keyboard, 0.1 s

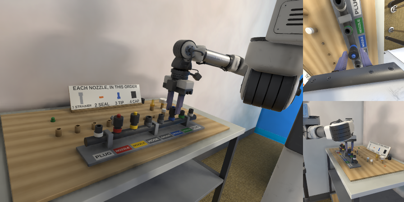R 115 207 653, 0 100 0, 63 0 -78, 37. Base. Camera 312, 4 28 96, 99 -14 0

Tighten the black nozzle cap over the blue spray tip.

> q12 x1
